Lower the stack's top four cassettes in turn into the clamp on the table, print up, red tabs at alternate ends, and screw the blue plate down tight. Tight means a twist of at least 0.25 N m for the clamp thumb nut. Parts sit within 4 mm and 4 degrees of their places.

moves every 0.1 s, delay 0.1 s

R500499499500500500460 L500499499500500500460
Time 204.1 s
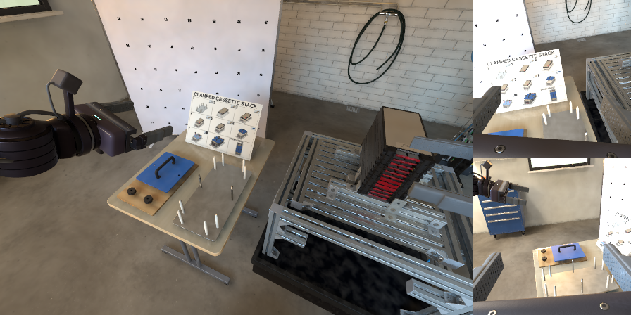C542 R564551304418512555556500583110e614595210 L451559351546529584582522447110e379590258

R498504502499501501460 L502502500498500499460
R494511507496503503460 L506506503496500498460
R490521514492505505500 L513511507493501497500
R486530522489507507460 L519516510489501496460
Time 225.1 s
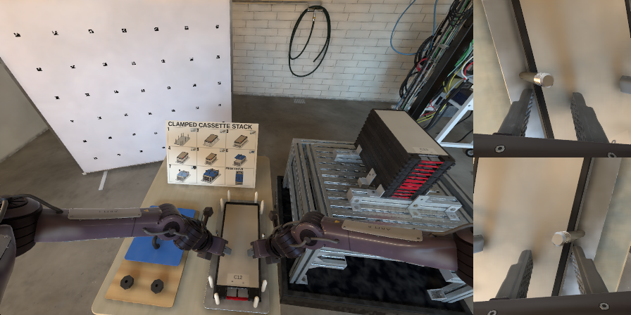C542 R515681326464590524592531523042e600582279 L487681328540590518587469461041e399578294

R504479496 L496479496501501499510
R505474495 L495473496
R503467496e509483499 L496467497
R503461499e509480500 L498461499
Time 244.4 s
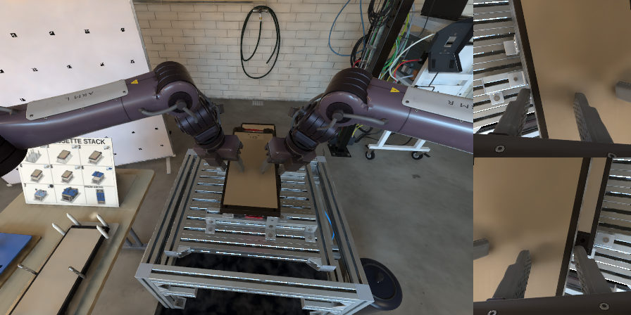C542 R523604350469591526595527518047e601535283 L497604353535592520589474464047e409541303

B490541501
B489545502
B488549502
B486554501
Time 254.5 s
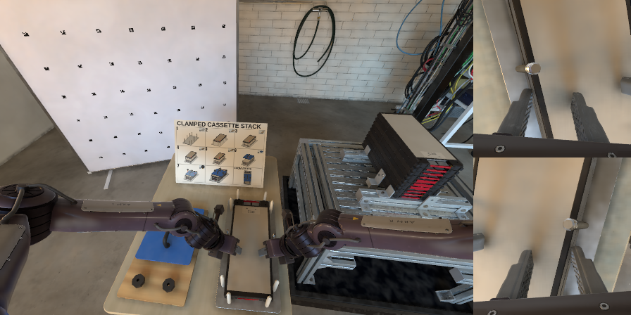C542 R524675323463590524592532523041e606569279 L496675326541590517586468461041e403576298

R505478495501500500510 L495478497e490487498
R504472496500500500500 L494472497e491484499
R503466498 L496466498e491482499
R502461500500500500496 L498461500500500500500
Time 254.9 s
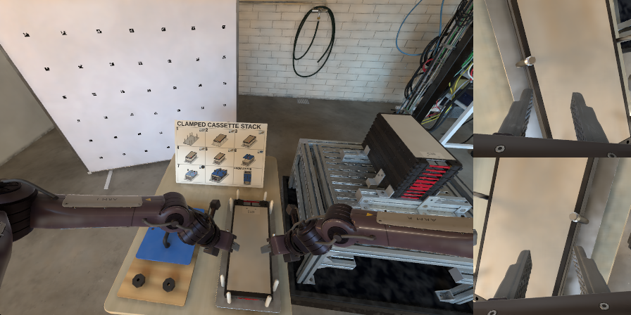C542 R526663322463589525592532524051e611564276 L494663326541589518586468460041e398570297

R502458508501500502500 L499458508501500498500
R502458516503500503500 L499457517502500497500
R502458527504501504500e503484497 L498458527504499495500
R501460535505501505500e501485500 L499460535505499494500
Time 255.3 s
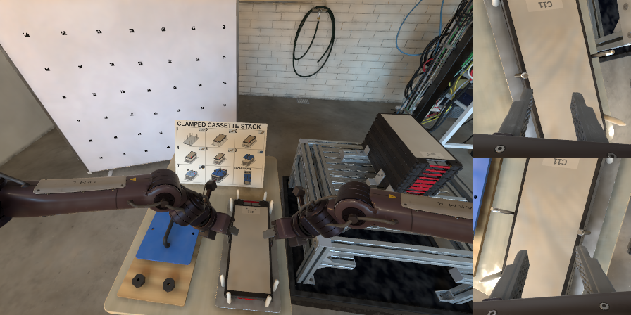C542 R527647328460587528591534525051e614558273 L494647331545587520585466459041e395564296

R502460540506501506500e500488500 L499461540505499493500
R502460541507501507500e501490499 L500460541505499493500
R502460540507501507500 L499460540505499493500
R503460540506501506500 L499460540505499492500
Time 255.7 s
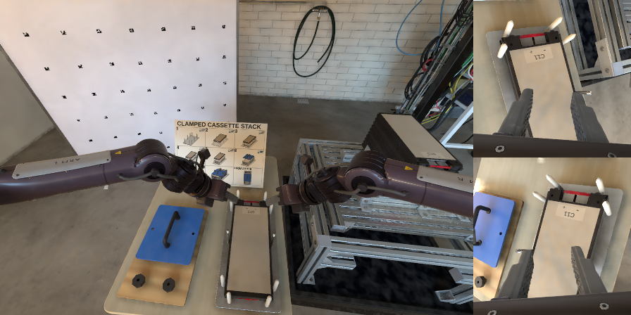C542 R528629345452580537588540527041e615552272 L494629349553580527582460458041e393558294

R502460540506501506500 L499459541506499492500
R502461539507501506500 L499460539506499493500e504490506
R502465535506501506500 L499464535505499494500
R502470529505501505500 L500471529504499495500
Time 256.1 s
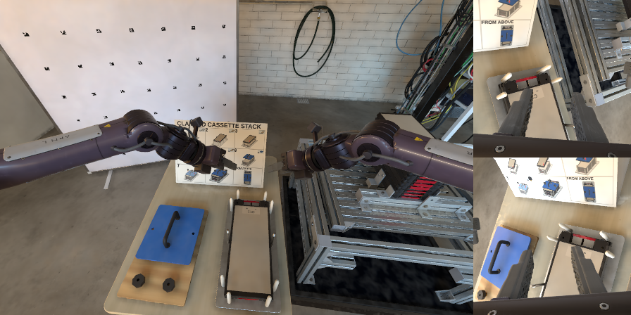C542 R529612363446572544584545529041e613549273 L493612367561571534577455456041e393554294

R501480518503501503500 L500480518502499496500
R501489508502501501500 L500489508501500498500
R500495502 L499495502501500499500
hold
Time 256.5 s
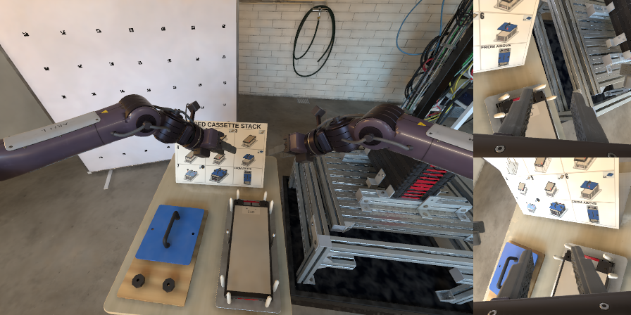C542 R530605371444568548583547530041e612547275 L493605374564568536576452455041e394552296

hold
hold
hold
B501497500
B502491500
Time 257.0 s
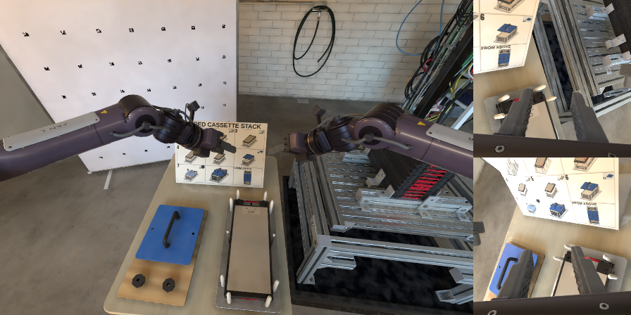C542 R530605371444568548583547530041e612547275 L493605374564567537575452455041e394552296

B504484500
R503500499500500501500 B506477499
B507471499
B509466499
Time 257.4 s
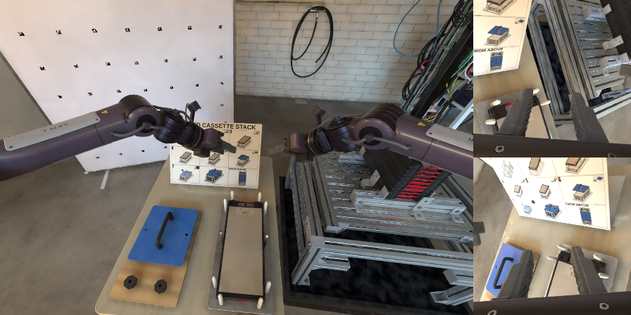C542 R530605371444567548583547530041e612548275 L494605374564567537575452455041e395552296

L501499499 B510460498
B511455498
B513451499
B514447498
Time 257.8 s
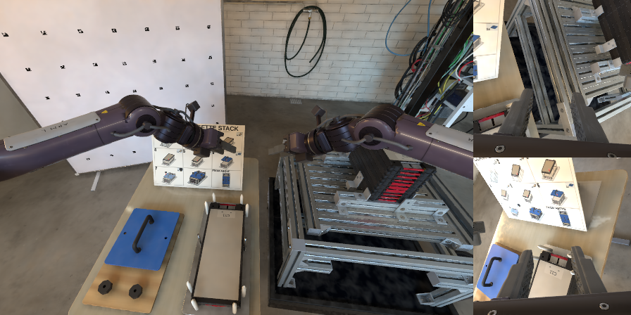C542 R530605371444567548583547530041e610548275 L493605374564567537575452455041e392552295

B514442498
B515439498
B516437498
B517435497
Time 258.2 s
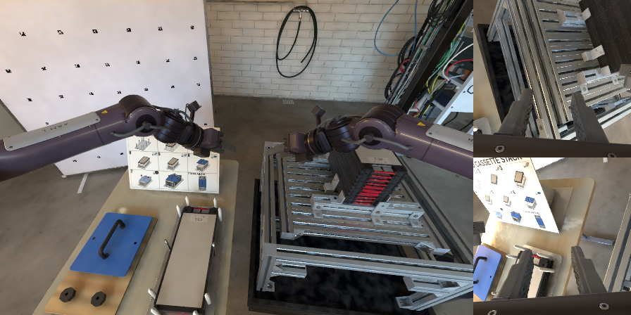C542 R530605371444567548583548530041e608548275 L493605374564567537575452455041e391553295

B517433498
B517433498
B517433498
R500499498 B517433497
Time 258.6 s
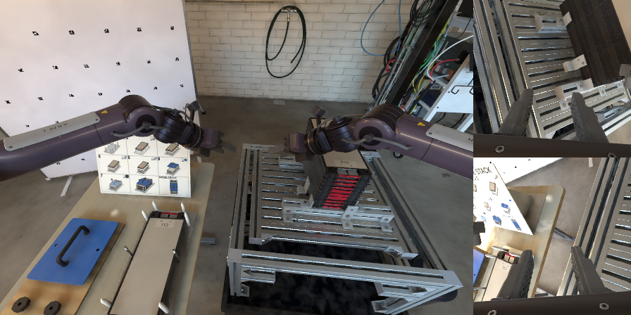C542 R530605371444567548583548530041e608548274 L493605374564567537576452455041e390552295

B517434498
B516436498
B515439498
B515442498
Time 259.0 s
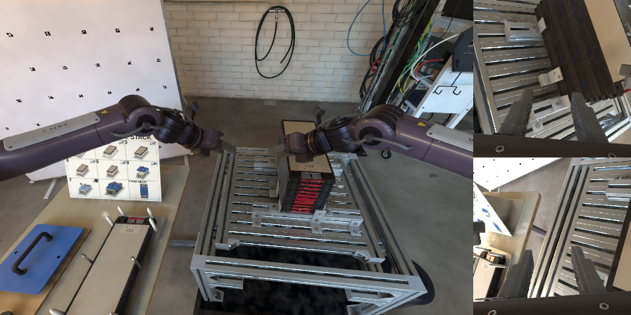C542 R530605371444567548583548530041e608548274 L493605374564567537576452455041e390552295

B514445498
B513449498
B512453498
B511458499
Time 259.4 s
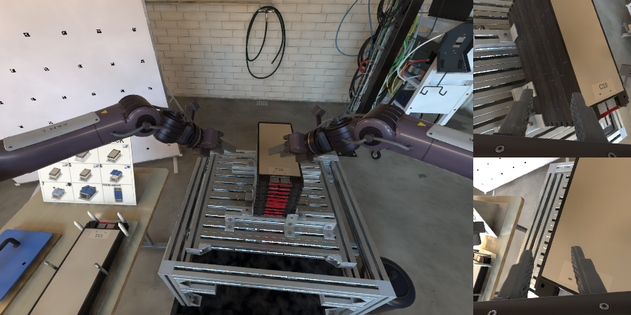C542 R530605371444567548582548530041e608548274 L493605374564567537576452455041e391552295

B509464499
B507470499
B506476499
B505483500
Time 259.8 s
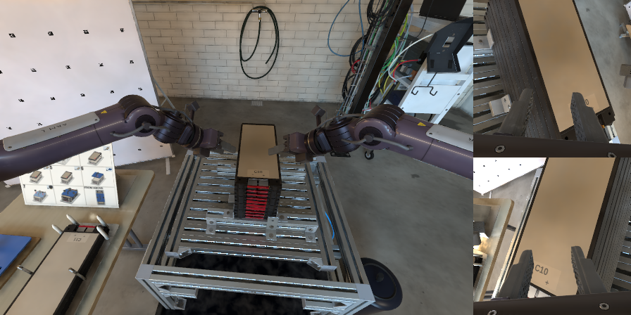C542 R529605371443567548582548530041e610548275 L493605374564567537576452455041e392552295

B503489500
B501495500
hold
hold
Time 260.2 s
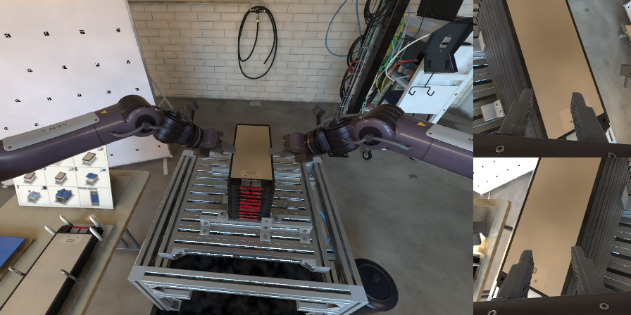C542 R529605371444567548582548530041e611548275 L493605374564567537576452455041e393552295

R499503503498500497500 L501503503498500503500
R500508509495499494500 L504508508496501506500
R500513515491498492500 L506512514493502510500
R499515518489498489500 L506516517491502513500
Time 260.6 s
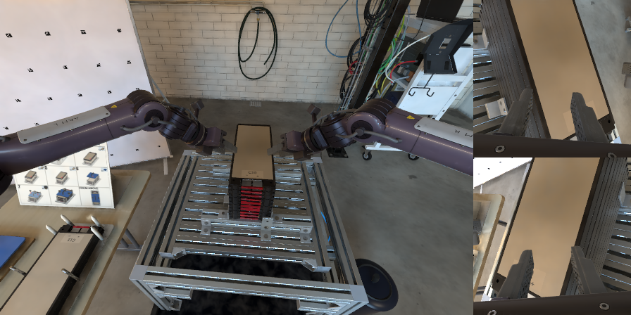C542 R530608375448575541586544528041e605546282 L495608378559575531579456457041e402550302

R498515519489498488500 L507516518490502514500
R498515517489498488500 L505516515491502513500
R499513511492499491500 L505513510494501510500
R498512506495499494500 L503512505496500506500
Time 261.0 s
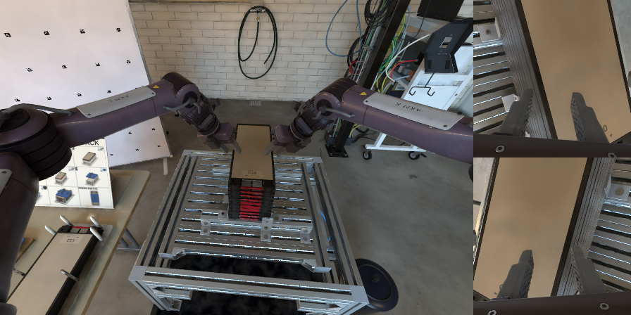C542 R529615382459587528591534525041e590542291 L497615384546587520584465459041e419546308

R498512501 L503511501499500503500
R497511499 L503511498500500501500
R495508498 L505507498
R492504498 L508504497
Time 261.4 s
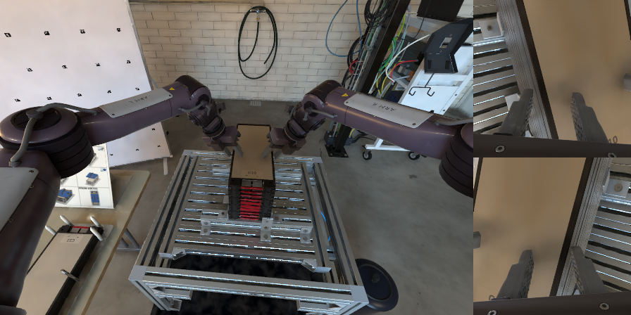C542 R528620383462589525592532524041e583543296 L499620386542589517586467460041e427547311

R488502498500500500500 L510502497
R484501498 L513501496
R480501498 L517501495
R477501498 L520501494
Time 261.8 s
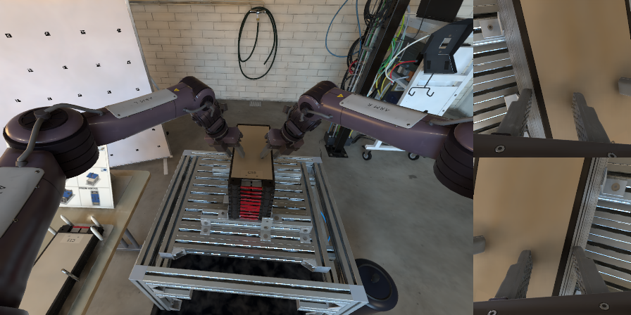C542 R527620384466590526593529521044e581544297 L500620386540590519587470462044e429547312

R476501497500496503507 L521500494
R476501497 L521500494500504496506
L521500494
hold
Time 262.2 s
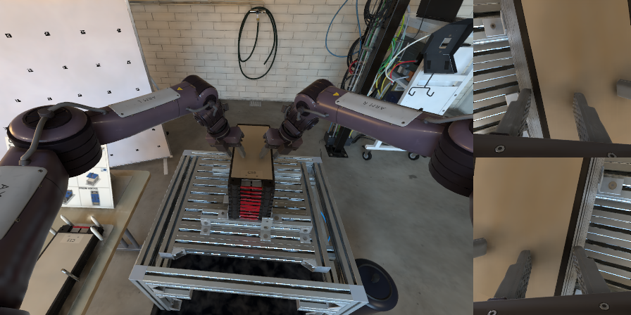C542 R527620384468591526594527519045e579543298 L500620386537591519589471464045e431547312

hold
R476501497
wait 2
R475498497 L521498494
R475496497 L522496494
R475491497 L522491493
R475486496 L522486492
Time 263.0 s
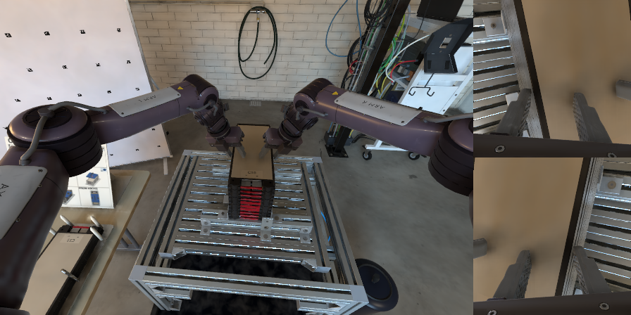C542 R527620383469592525595527519046e579543297 L500620386537591519589471464045e431547311

R474478491503494507500 L522478488
R474473484 L522473481503506494500
R473472474504494506500 L521472471
R471475466 L520475462
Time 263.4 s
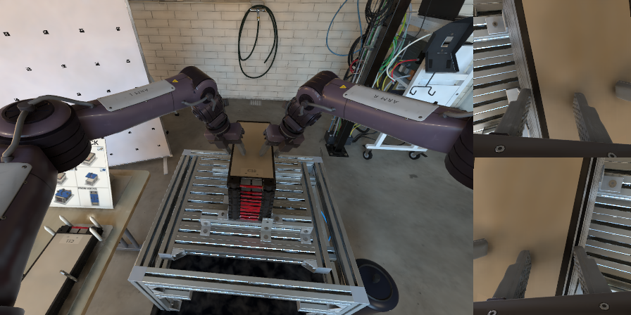C542 R526614379469591526595527518047e582540294 L500614381536591520589473465046e427544309

R470480459 L518481455502507493500
R469485454e521498488 L517485450
R469487455 L517488451
R470488460 L518488457
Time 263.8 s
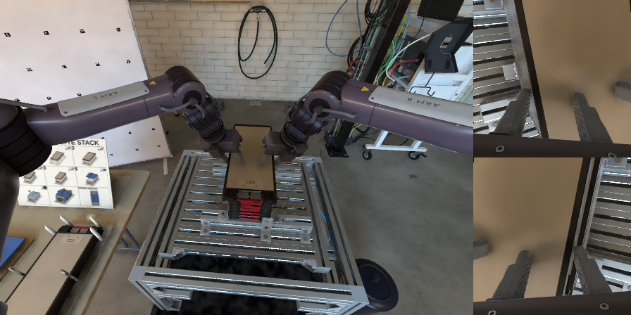C542 R523610362470591527595526518047e593537288 L497610364536591521590473465046e414542306

R472490473 L520490469
R474491486 L521491481
R475492494 Le502500501
hold
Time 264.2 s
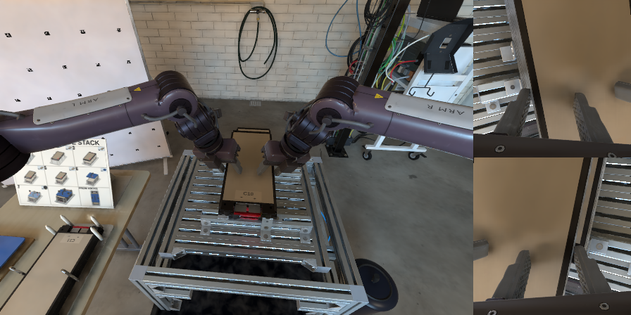C542 R522609353470592526595526518047e598536285 L496609356535591520590473465047e407543303

hold
hold
hold
R476491497
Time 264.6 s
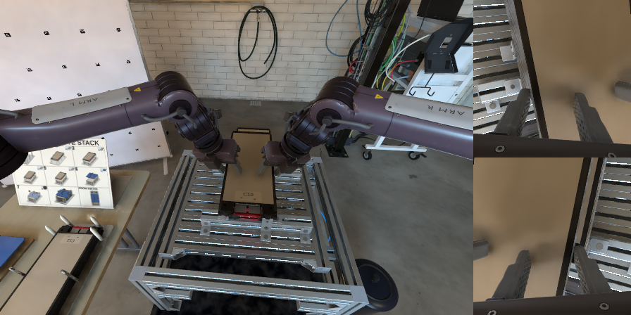C542 R522609353470592526595526518047e598536285 L495609355535591520590473465047e407542303

hold
hold
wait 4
B499504500
B497511500
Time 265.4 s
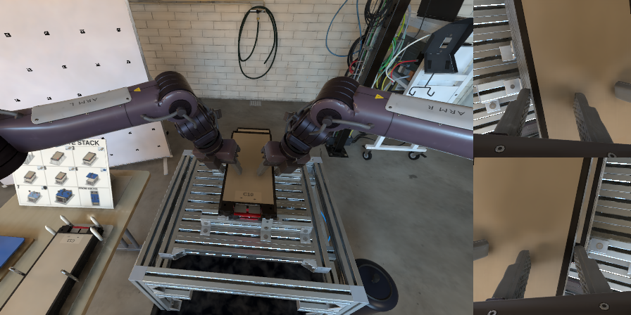C542 R522609353470592526595526518048e598536285 L496609355535591520590473464047e407542303

B495518501
B494524501
L519491493 B492530502
B490536502
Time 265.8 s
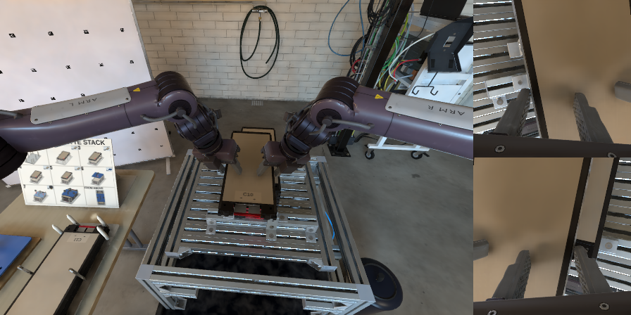C542 R521609353470592526595526518048e597536285 L495609355535591520590473464047e406542302

B489541502
B488546502
B487551502
B486555502
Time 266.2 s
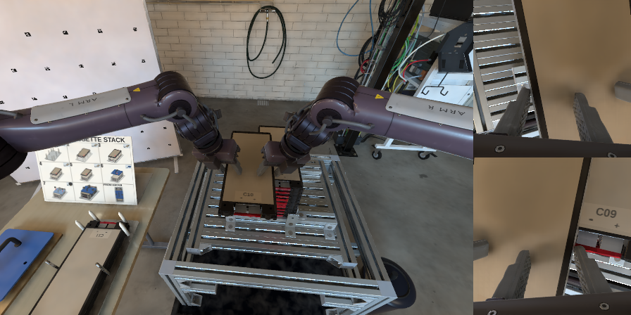C542 R521609353470592526595526518048e594536284 L495609355535591520590473465047e403542302

B485558502
B483561503
B483563503
B483565503
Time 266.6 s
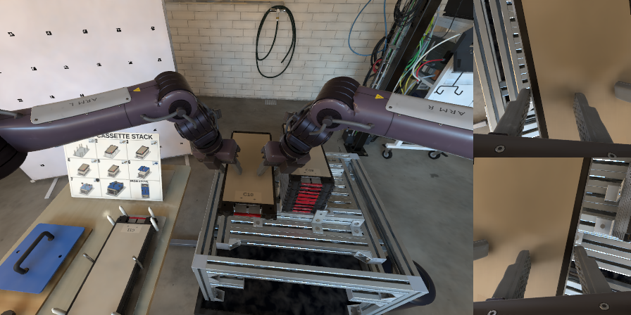C542 R522609353470592526595526518048e598536285 L495609355535591520590473465047e407542302

B483566503
B482567503
B482566503
B482566503
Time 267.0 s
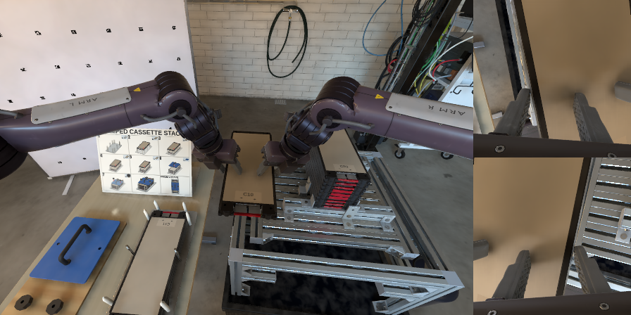C542 R522609353470592526595526518048e598536285 L495609355535591520590473465047e407542303

B483565503
B483563503
B484560503
B485557502
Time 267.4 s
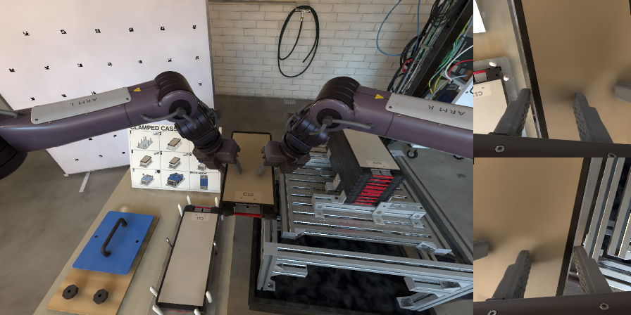C542 R522609353470592526595526518048e599536285 L496609355535591520590473465047e408542303

B486553502
B487549502
B488545502
B490539502
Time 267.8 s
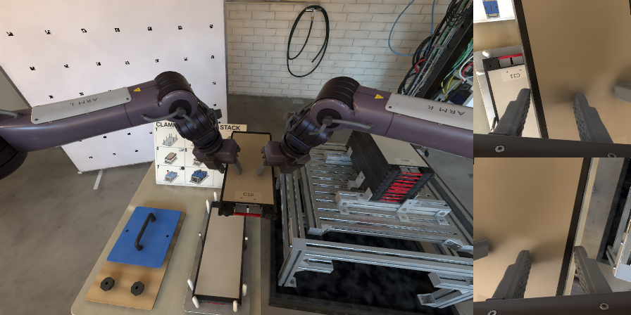C542 R522609353470592526595526518048e599536285 L496609355535591520590473465047e408542303

B491534501
B493528501
B494522501
B496516501
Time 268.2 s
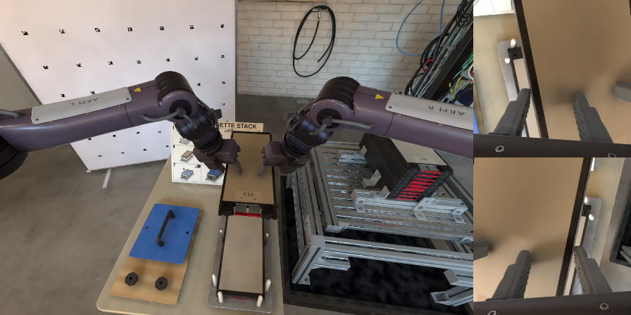C542 R522609353470592526595526518048e599536285 L496609355536591520590473465047e408542303

B497510500
hold
hold
hold
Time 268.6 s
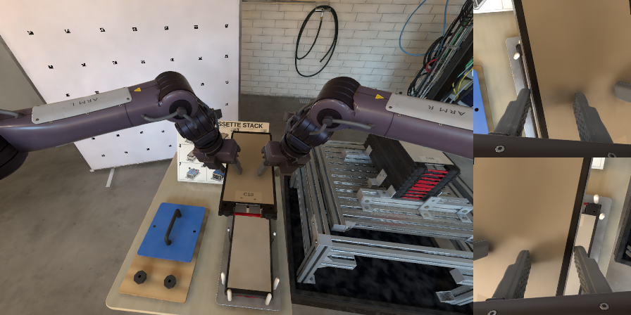C542 R522609353470592526595526518048e599536285 L496609355535591520590473465047e408542303

hold
hold
hold
hold
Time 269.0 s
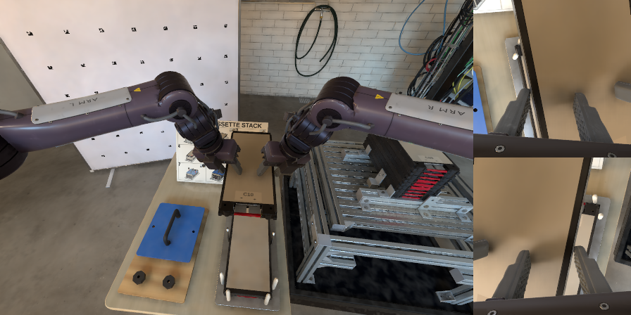C542 R522609353470592526595526518048e598536285 L495609355535591520590473465047e407542303

hold
hold
hold
hold
hold
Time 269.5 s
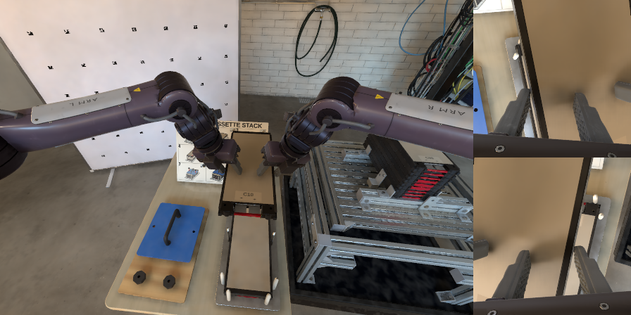C542 R522609353470592526595526518048e598536285 L496609355535591520590473465047e407542303

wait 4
R476498493 L524498489
R477506487 L524506483
R478516479 L525516475501507493500
R478523472502493507500 L526523468
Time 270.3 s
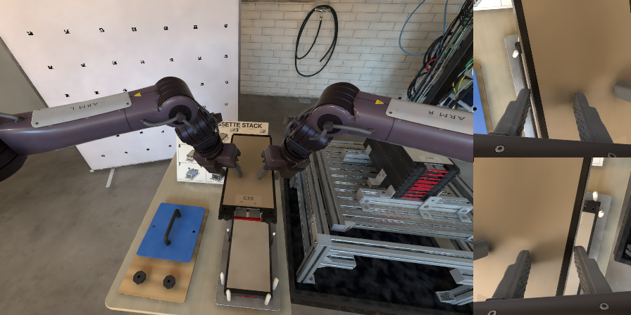C542 R522612350470592526595526518048e600538284 L496612353535591520590473464047e406543302

R479530467 L526530463500507492500
R479533465502494507500 L526533461
R479534466501494507490 L526534462
R478534469 L525533465
